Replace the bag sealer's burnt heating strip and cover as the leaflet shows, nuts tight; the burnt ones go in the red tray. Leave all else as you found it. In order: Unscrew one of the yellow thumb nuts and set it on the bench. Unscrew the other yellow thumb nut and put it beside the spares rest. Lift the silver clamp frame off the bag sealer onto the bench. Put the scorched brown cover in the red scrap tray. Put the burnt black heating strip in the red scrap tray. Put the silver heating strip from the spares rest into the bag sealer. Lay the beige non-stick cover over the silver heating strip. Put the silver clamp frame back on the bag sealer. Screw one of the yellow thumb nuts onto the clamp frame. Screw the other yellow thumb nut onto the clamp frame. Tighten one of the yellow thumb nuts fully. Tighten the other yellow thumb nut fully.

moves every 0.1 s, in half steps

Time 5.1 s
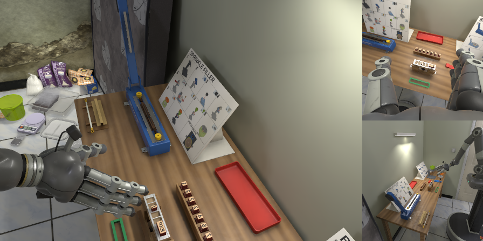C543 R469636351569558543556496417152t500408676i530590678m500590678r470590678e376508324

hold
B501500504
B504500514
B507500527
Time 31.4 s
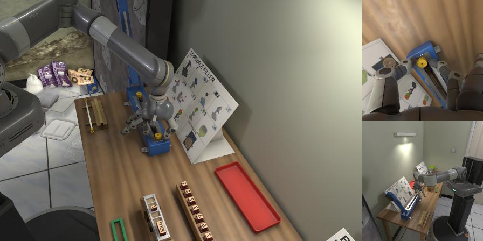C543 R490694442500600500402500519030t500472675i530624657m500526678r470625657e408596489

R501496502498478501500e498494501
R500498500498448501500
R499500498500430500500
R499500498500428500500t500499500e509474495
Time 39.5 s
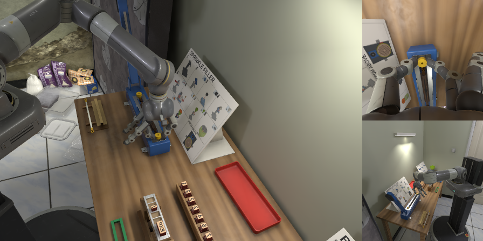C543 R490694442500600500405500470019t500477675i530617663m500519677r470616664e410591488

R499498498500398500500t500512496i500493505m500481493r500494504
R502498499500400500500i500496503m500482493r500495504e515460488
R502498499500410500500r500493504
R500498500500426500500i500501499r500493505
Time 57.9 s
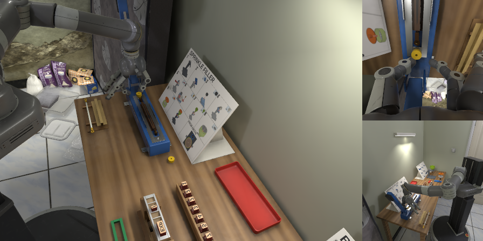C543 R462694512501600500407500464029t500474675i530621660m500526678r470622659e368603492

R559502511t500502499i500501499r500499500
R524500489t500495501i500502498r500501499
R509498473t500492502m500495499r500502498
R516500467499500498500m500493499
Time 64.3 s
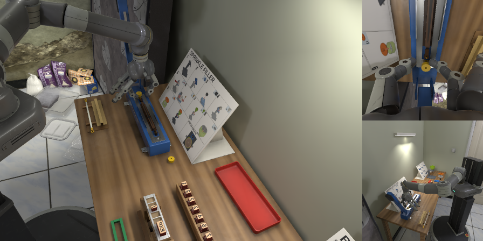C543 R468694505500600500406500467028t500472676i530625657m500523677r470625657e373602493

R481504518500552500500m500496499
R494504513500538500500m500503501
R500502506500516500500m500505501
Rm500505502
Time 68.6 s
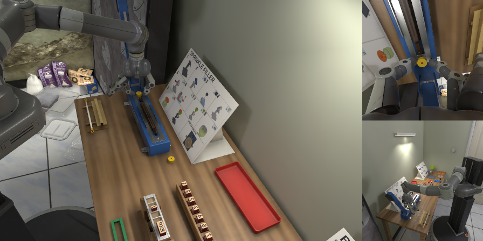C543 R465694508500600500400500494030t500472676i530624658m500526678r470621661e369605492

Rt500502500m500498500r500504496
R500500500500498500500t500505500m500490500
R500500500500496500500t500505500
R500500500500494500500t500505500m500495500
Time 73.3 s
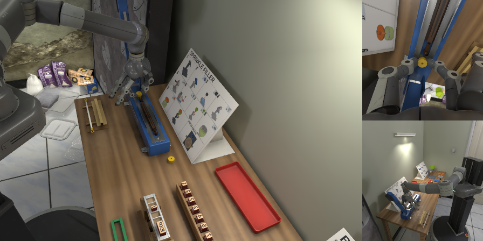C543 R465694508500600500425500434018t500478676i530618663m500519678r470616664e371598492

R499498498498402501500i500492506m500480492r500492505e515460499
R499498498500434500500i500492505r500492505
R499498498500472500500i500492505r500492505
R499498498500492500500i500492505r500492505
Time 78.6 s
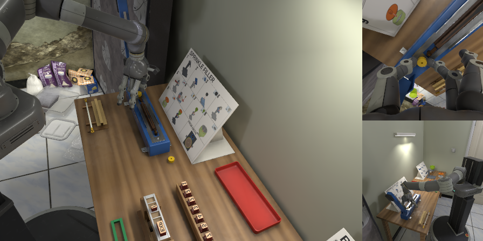C543 R465694508500600500448500415024t500474677i530596675m500521678r470601674e373593492

R500502500500578500500t500497499i500509496m500505499r500507496e483538500
R502500499499584498500t500497499i500518490m500504500r500514491
R500500500500586500500t500499500i500520488r500518488
R499498503500586500500i500518488r500516488
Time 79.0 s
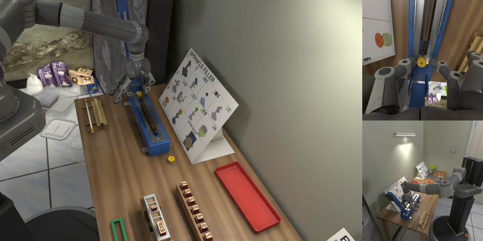C543 R465694508500600500407500464031t500471676i530614666m500525678r470615665e370601492

R500500500500578500500i500512491
R500500500502548499500i500508494r500506495e493522498
R500500500500516500500
hold
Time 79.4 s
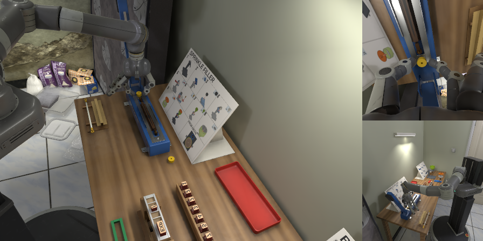C543 R465694508500600499400500494031t500472676i530623658m500525678r470622659e369606492

Ri500501499r500503497
Rt500505500m500496500r500502498
R500500500502498499500t500508500m500493500
R500500500500496500500t500504499i500501499m500494499r500502498
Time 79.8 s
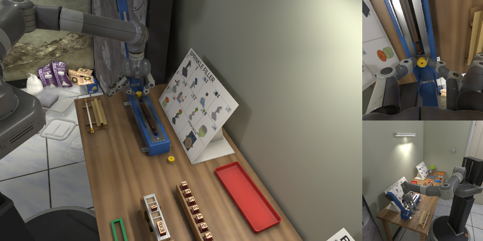C543 R465694508500600500400500493023t500475676i530623659m500521678r470622660e369606492

R500500500500494500500t500508497i500498502m500488496r500499501
R500500500500488500500t500512495i500494505m500483493r500495504
R500500500500470500500t500513495i500491507m500483493r500492506
R500498500500450500500t500514495i500491507m500482493r500491507
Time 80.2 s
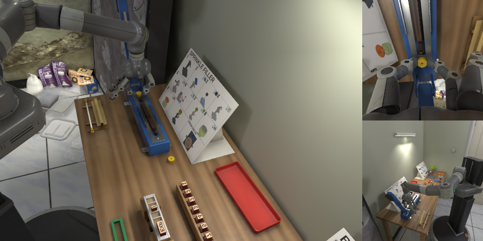C543 R465694508500600500403500475019t500477675i530614666m500519677r470616665e370604492

R499498498500426500500i500493505r500492506e507476502
R499498498500408500500t500513496r500492505
R499498498500400500500i500499501r500495504
R499498498500398500500r500496503
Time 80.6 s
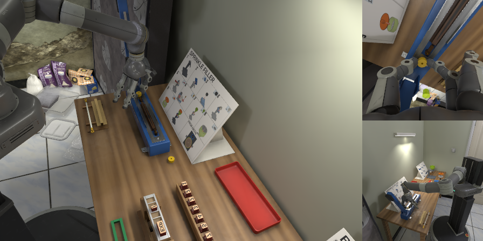C543 R465694508500600500442500418018t500477675i530607671m500519677r470608670e372597492

R501498497500422500500i500501499r500495503
R501500497500460500500r500498501
R499498498
R499496498i500497502r500499500e496504499
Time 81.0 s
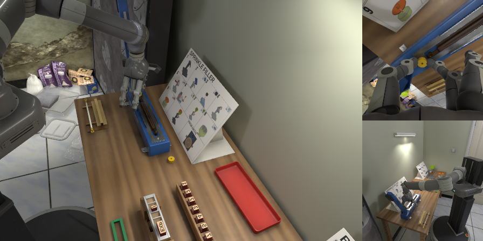C543 R465694508500600500467500406018t500477675i530607670m500519677r470605672e374591492

R499494498498500501500
R499492498i500496502r500496502
R500492500i500499501r500496502
Ri500499500r500495502
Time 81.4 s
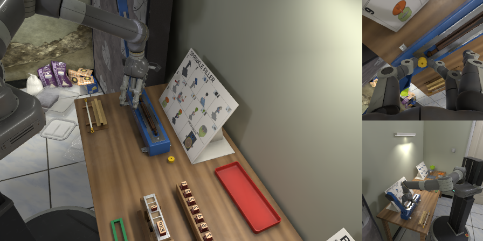C543 R465692507500600500467500405018t500477676i530605672m500519677r470601674e373591492

Ri500499501
Ri500502498r500496502
Rr500496501
R500490500
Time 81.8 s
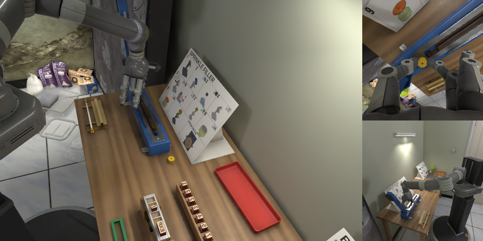C543 R465692507500600500467500405018t500477676i530602674m500519677r470595676e373591492

R500476500
R488466490500490500500
R468466476500472500500
R445480460500452500500
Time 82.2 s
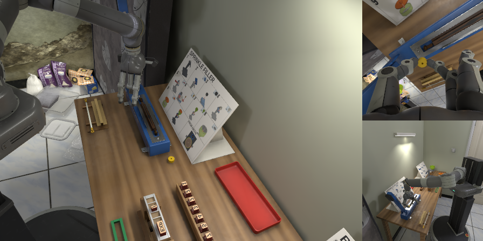C543 R461686504500600500482500402018t500477676i530602674m500519677r470594676e370584491

R427502446500436500500e442454481
R423526441500432500500e440468481
R427548446498436501500
R448568461498454501500
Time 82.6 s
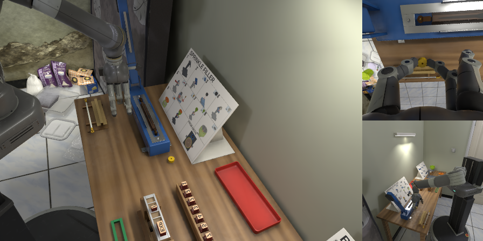C543 R444693492500600500530500405018t500477675i530602674m500519677r470594676e358577487

R476584481498478501500
R495580493498494501500
R500566500
R500546500e503538508
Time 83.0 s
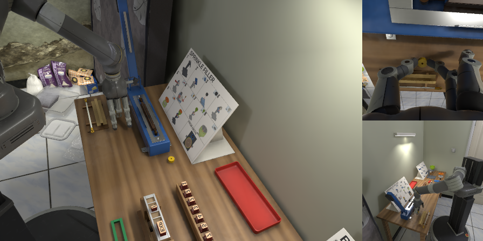C543 R443710491500600499536499407018t500477675i530602674m500519677r470594676e359586489

R500528500e501528504
R500516500
hold
hold
Rt500509497i500504497m500487496
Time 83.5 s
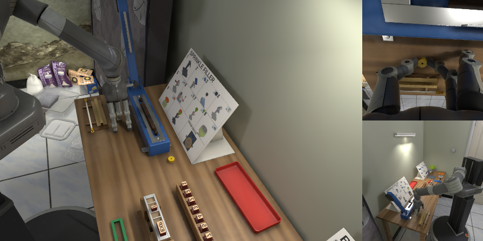C543 R443712491500600500535500406018t500477675i530602674m500519677r470594676e360590490

Rt500503499i500502499m500496499
Rt500499500i500501500m500501500
Rt500497500m500502500
Rt500496500m500503500
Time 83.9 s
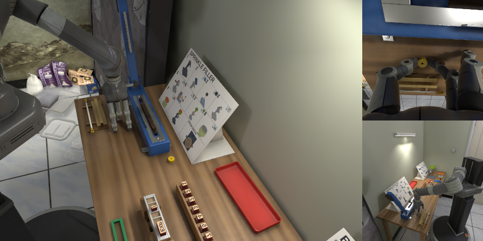C543 R443712491500600500535500406022t500476676i530602674m500521678r470594676e359590490

Rt500495500i500502499m500504500r500502499
Rt500488500i500512492m500511500r500516492
Rt500487500r500519490
Rt500487500i500516488r500522487
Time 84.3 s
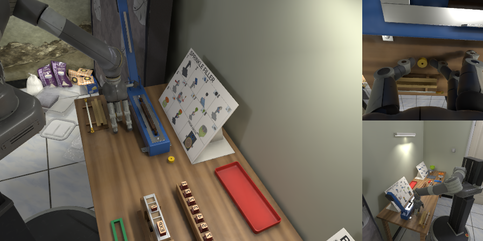C543 R443712491500600500535500406039t500467676i530609670m500529678r470606670e360590490

Rt500491500i500510492m500504500r500517488
Rt500498500r500512491
R500498500t500503500i500505496r500507494
R500492500i500506495
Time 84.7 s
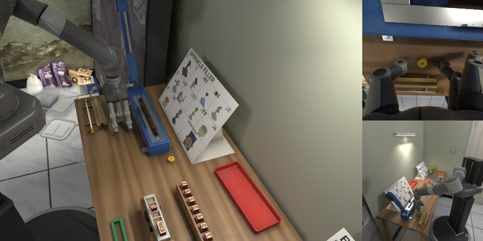C543 R443712491500600500535500406049t500461676i530614666m500533678r470623659e359590490

R500478500i500506495
R500460500t500502500i500505496r500501499
R500436500i500505496
R506418498499506498500i500505496
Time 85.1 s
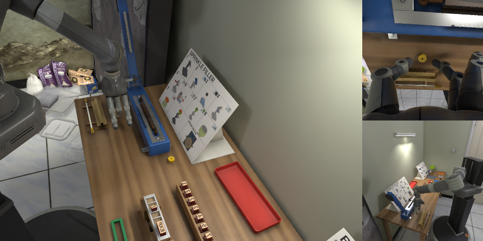C543 R443703491500600500535500406046t500464676i530619662m500533678r470624657e358583488

R519412493495526493500i500505495e474466486
R534420488493546486500i500504496
R544446486489560483500
R551470484489568481500i500503497
